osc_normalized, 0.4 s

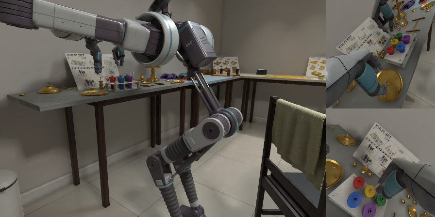R 645 -81 1012, -2 -4 -100, 99 10 -3, 0, tips 22 44 153, 25 72 155, 9 56 79. L 565 163 975, 0 0 -100, -80 60 0, 57, tips 21 -19 153, 34 -97 154, 9 -97 155. Base. Camera -550 932 1047, 60 -77 -24, -79 -61 0

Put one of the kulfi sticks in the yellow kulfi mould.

[-0.003, 0.000, -0.231, 0.000, 0.000, 0.000, 1.00, 0.000, 0.000, 0.000, 0.000, 0.000, 0.000, 0.000, 0.000, 0.000, 0.000, 0.000, 0.000, 0.000, 0.000, 0.000, 0.04, 0.000, 0.000, 0.000, 0.000, 0.000, 0.000, 0.000, 0.000, 0.000, 0.000, 0.000, 0.000]
